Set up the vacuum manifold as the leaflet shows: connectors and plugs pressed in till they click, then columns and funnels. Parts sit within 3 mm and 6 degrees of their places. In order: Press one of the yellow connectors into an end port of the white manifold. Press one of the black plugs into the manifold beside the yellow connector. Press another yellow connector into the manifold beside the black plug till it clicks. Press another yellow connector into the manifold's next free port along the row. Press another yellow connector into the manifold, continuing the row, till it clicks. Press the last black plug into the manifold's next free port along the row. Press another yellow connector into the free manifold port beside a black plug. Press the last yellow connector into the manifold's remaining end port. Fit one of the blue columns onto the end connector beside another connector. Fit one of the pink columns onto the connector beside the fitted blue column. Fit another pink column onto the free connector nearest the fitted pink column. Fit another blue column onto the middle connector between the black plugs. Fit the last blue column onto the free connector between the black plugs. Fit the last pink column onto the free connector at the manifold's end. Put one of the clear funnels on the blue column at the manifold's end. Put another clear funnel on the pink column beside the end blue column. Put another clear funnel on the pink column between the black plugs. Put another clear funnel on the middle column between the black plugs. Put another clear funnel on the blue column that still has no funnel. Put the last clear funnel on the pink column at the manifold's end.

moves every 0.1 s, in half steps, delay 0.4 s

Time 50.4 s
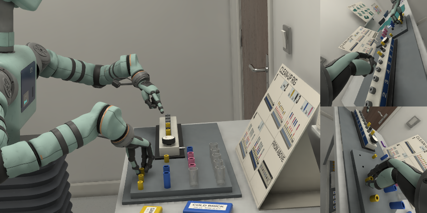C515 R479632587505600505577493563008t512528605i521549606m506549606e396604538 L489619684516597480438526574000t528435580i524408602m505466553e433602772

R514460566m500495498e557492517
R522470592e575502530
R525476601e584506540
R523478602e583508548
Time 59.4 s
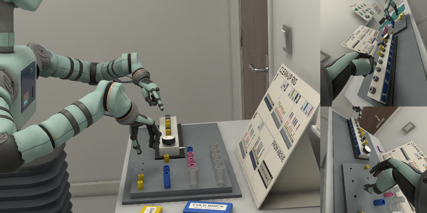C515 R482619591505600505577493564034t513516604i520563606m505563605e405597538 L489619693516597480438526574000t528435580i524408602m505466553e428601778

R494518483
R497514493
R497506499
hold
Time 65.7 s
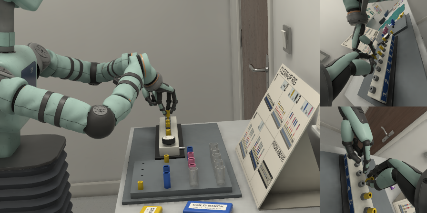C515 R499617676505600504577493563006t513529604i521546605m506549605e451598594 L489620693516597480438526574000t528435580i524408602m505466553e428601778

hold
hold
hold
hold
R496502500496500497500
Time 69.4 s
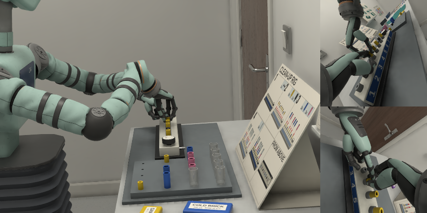C515 R498623676508600498577495564005t512529604i520546605m505549605e451600596 L491631691520594474439533572000t528435580i526385587m505466553e424610775

Rt500498500i500502500m500502500 L514468482i497534509
Rt500498500i500503500m500503500 L503470492i496533505
R499496498t500495500i500508500m500506500 L492474506i496526502
Rt500489500i499515500m500511501 L485480514i496519500
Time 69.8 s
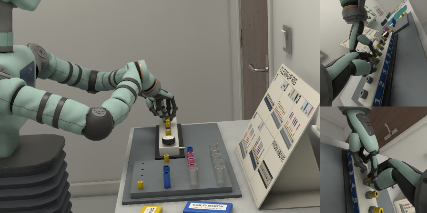C515 R499623676508600498577495564008t512528605i520546605m505550605e451600595 L493627688519595475439531573000t528435580i526402599m505466553e427608774

R496492500t501490500i499515500 L483486519i500495500
R495484498t501493500i500509500m500506500 L483490528i502483498
R497474493 L483494539i502481498
R499468474 L486498540i502486497
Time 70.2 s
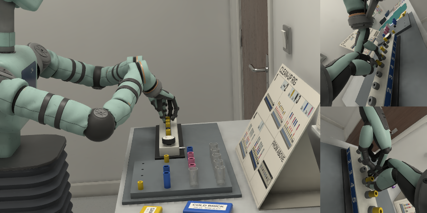C515 R499623676508600498577495564020t512522605i520554605m505556605e451600595 L493621688517596479438527574000t528436581i522433606m505466553e431603773

R498468450i500499500 L490502538i501490497
R496480424503500501500e485504441 L493502528i501492498
R494492405e473512426 L495500518
R495498398e466510421 L496500511
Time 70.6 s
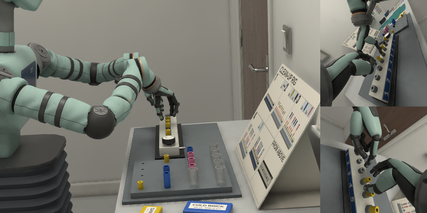C515 R499619675508600498577495564034t513516605i520563605m505562605e451599595 L490620695517596480438526574000t528435580i523417605m505466553e428601778

R495498398501500502500
R496500400501500502500t500501500 L498498501
R494500401501500502500
R494500401501500502500
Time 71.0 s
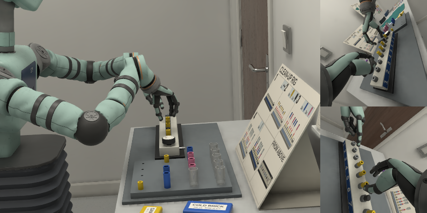C515 R498616654508600500577494564034t513515605i520562605m505562605e446599577 L489620701517596480438526574000t528435580i524407602m505466553e422599783

R497502402
R496506400501500502500e448504447
R495510402
R495510402
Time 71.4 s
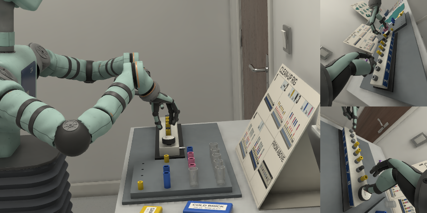C515 R497616632507600501577494564034t513516605i520562605m505562605e436599561 L489621702516597480438526574000t528435580i524407602m505466553e422599783

R495510402501500502500
R496510409
R496510418
R496510433502502499500
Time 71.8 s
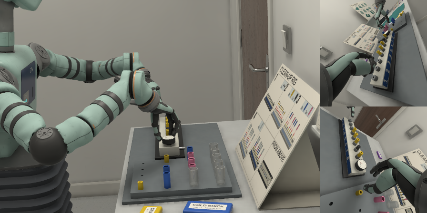C515 R497618613507600502577494564033t513516605i520562605m505562605e426599551 L489621702516597480438526574000t528435580i524407602m505466553e422599783

R498514450e479512493
R498518468501500502500
R497518484
R497512495
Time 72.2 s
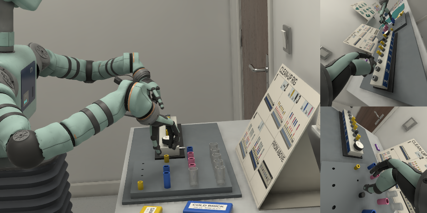C515 R496621592506600504577493564033t513516605i520562605m505562605e414597542 L489621701516597480438526574000t528435580i524407602m505466553e422599783

R497506499
hold
hold
hold
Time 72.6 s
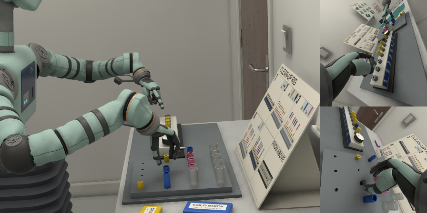C515 R496625587505600504577493564033t513516605i520562605m505562605e411600542 L489621701516597480438526574000t528435580i524407602m505466553e422599783

hold
hold
R499498503
R498498505
R497496504
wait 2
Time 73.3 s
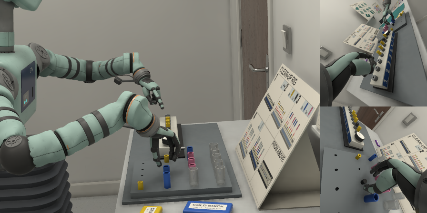C515 R496626587505600504577493564033t513516605i520562605m505562605e411600542 L489621701516597480438526574000t528435580i524407602m505466553e422599783

R498506501t500503500i500497500m500497500
R500516500t500505500i500495500m500495500
R497520499t500505500i500495500
R497520499t500505500i500495500m500495500
R498514501t500505500i500495500m500495500
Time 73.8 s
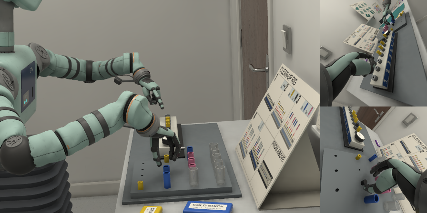C515 R496626587505600504577493564033t513516605i520562605m505562605e411600542 L489621701516597480438526574000t528435580i524407602m505466553e422599783

R498510501t500505500i500495500m500495500
Rt500504500i500495500m500495500
R498502501t500505500i500495500m500495500
Rt500505500i500495500m500495500
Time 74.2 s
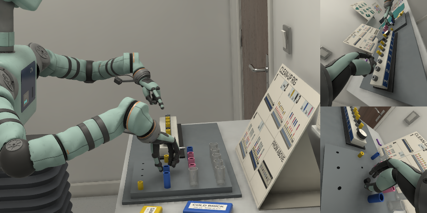C515 R496631587505600504577493564023t513521605i520557605m505557605e411602543 L489621701516597480438526574000t528435580i524407602m505466553e422599783

Rt500505500i500495500m500495500
R498494501t499500500i500496500m500495500
R498490501t500503499i499498499m500499499
R498484501t500508497i499497498m500498498
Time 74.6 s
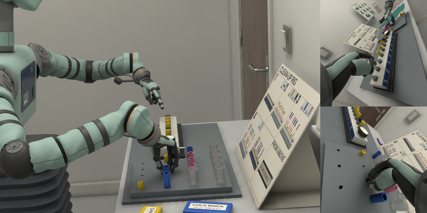C515 R496633587505600504577493564012t513526605i520551605m505551605e410603543 L489621701516597480438526574000t528435580i524407602m505466553e422599783

R497476504t501513496i499496498m500497498
R498462514t501513496i499495498m500496498
R500454531i499494498m499495498
R498458561
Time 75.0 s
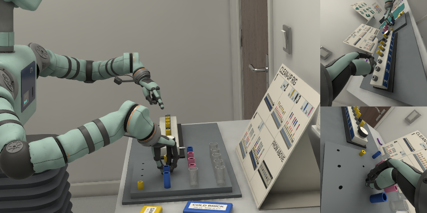C515 R496632587505600504577493564009t513526605i520548606m505547606e411603543 L489621701516597480438526574000t528435580i524407602m505466553e422599783

R501468584
R501472595e552506535
R501474598
R501474598
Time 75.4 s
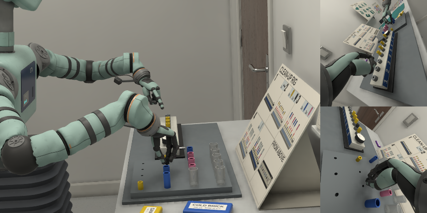C515 R496625591505600504577493563006t512529604i520549605m506548605e413599543 L489621701516597480438526574000t528435580i524407602m505466553e422599783

R501474595
R500476596
R500478596
R500482596
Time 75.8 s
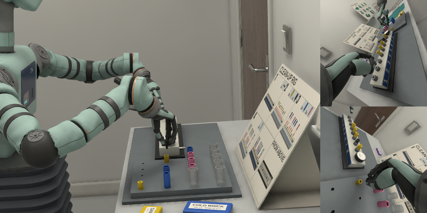C515 R497619611505600504577494563006t512529604i521549605m505548605e424599549 L489621702516597480438526574000t528435580i524407602m505466553e422599783

R501488598e547504570
R501494598e543508575
R500496596e539504577
R501496595
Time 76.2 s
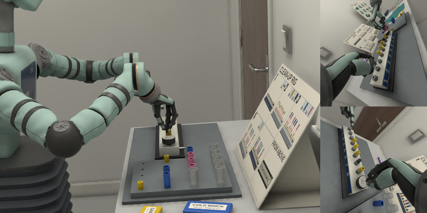C515 R498614635505600504577494563006t512529604i521549605m505548605e439597564 L489621702516597480438526574000t528435580i524407602m505466553e422599783

R500496596
R500496591t503511497
R500498582
R500500569
